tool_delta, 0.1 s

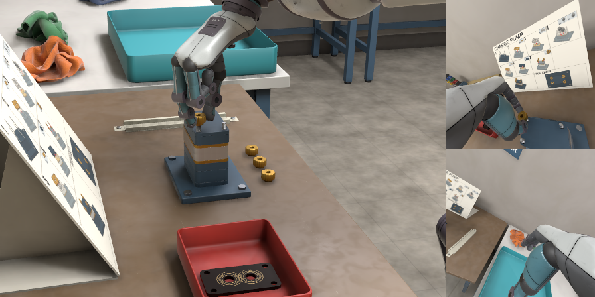R 57 140 1795, 0 100 0, -99 0 -13, 119, tips 21 -14 152, 30 130 154, 6 130 155. L -33 439 1140, -1 100 0, 65 1 76, 7, tips 21 -39 153, 23 -78 154, 9 -56 78. Camera 585, 0 40 92, 100 -1 0

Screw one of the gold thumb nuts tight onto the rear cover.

R500500500 L500500505500500500493t502486496i502515495m500500500
